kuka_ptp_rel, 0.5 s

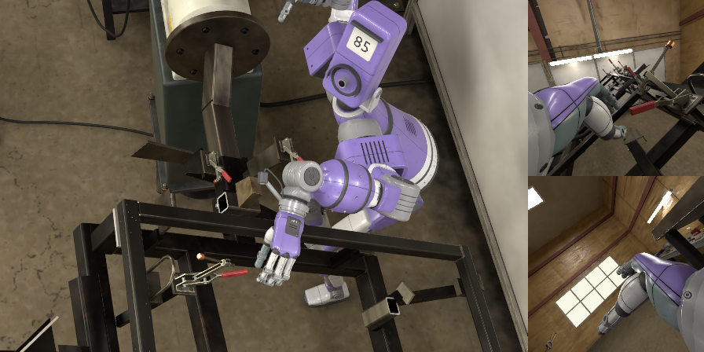R joints 56 121 49 137 -103 64 -27, 309 -158 1514, 80 60 1, 57 -76 32, 96, tips 15 -12 123, 21 106 124, 4 106 125, -13 107 122. L joints 26 137 24 72 -107 83 -98, 448 556 1492, 50 39 -78, -4 -89 -46, 36, tips 15 -22 124, 21 -72 125, 4 -72 125, -12 -72 122. Torso joints 430. Camera 700 1264 3238, -15 -47 -87, -98 18 7

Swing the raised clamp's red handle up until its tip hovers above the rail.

R: PTP_REL {A1 0.14, A2 0.12, A3 0.14, A4 -0.20, A5 0.24, A6 0.02, A7 -0.15}
L: PTP_REL {A1 -14.30, A2 3.34, A3 7.65, A4 -8.22, A5 -10.68, A6 3.01, A7 0.95}
L: GRIP(21.2)
L: SET_thumb({thumb_x -0.8, thumb_y -5.2, thumb_z 0.1})
L: SET_index({index_x 0.0, index_y 5.7, index_z 0.0})
L: SET_middle({middle_x 0.0, middle_y 7.7, middle_z 0.4})
L: SET_ring({ring_x 0.0, ring_y 7.4, ring_z 0.0})
SET_torso({t1 -0.9})
